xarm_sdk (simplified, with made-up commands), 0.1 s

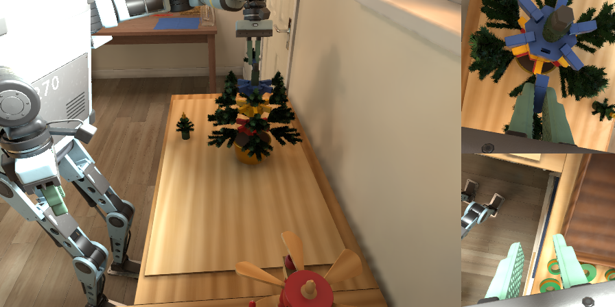R 335 -339 297, 0 1 -100, 68 -74 0, 34. L 572 321 336, 9 -31 -95, -95 -30 1, 11. Base. Camera 727 -642 700, -19 77 -61, 97 23 0
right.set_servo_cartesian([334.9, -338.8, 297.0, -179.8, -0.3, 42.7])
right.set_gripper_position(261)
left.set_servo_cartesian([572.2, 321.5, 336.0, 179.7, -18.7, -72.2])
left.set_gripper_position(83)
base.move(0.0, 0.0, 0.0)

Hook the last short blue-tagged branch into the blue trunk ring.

right.set_servo_cartesian([334.9, -338.8, 297.1, -179.9, -0.4, 42.7])
left.set_servo_cartesian([579.3, 292.3, 329.0, 179.7, -18.7, -72.2])
left.set_gripper_position(0)
